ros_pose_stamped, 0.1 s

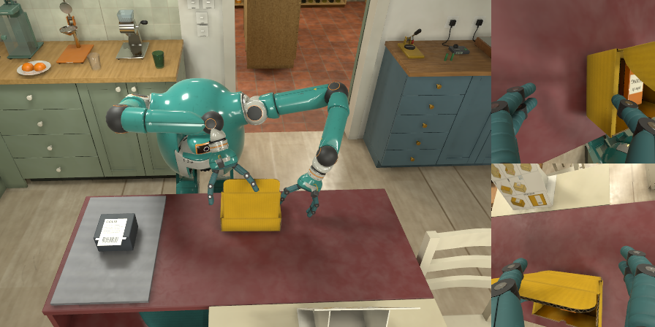R 523 140 238, 49 25 -83, 11 -97 -23, 126, tips 0 -75 145, 12 74 146, -12 74 146. L 417 371 58, 15 -41 -90, -9 -91 40, 107, tips 0 64 145, 12 -60 147, -12 -60 147. Base. Camera 1412 143 1113, -76 3 -64, 4 100 0
right_pose: {position: {x: 0.5232, y: 0.1397, z: 0.2380}, orientation: {x: -0.957, y: -0.022, z: -0.260, w: 0.127}}
right_gripper: {position: 0.1261}
right_thumb: {thumb_x: 0.0000, thumb_y: -0.0748, thumb_z: 0.1452}
right_index: {index_x: 0.0115, index_y: 0.0737, index_z: 0.1463}
right_middle: {middle_x: -0.0115, middle_y: 0.0739, middle_z: 0.1464}
left_pose: {position: {x: 0.4174, y: 0.3706, z: 0.0579}, orientation: {x: 0.974, y: -0.029, z: 0.086, w: 0.208}}
left_gripper: {position: 0.1066}
left_thumb: {thumb_x: 0.0000, thumb_y: 0.0638, thumb_z: 0.1447}
left_index: {index_x: 0.0115, index_y: -0.0599, index_z: 0.1468}
left_middle: {middle_x: -0.0115, middle_y: -0.0599, middle_z: 0.1470}
base: {forward: 0.0000, left: 0.0000, turn_left: 0.000}

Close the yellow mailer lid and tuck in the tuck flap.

right_pose: {position: {x: 0.5111, y: 0.1402, z: 0.2200}, orientation: {x: -0.957, y: -0.022, z: -0.259, w: 0.127}}
right_middle: {middle_x: -0.0115, middle_y: 0.0743, middle_z: 0.1462}
left_pose: {position: {x: 0.4165, y: 0.3708, z: 0.0482}, orientation: {x: 0.975, y: -0.029, z: 0.083, w: 0.204}}
left_gripper: {position: 0.0940}
left_thumb: {thumb_x: 0.0000, thumb_y: 0.0609, thumb_z: 0.1455}
left_index: {index_x: 0.0115, index_y: -0.0603, index_z: 0.1468}
left_middle: {middle_x: -0.0115, middle_y: -0.0603, middle_z: 0.1469}
base: {forward: -0.0001, left: 0.0000, turn_left: 0.000}
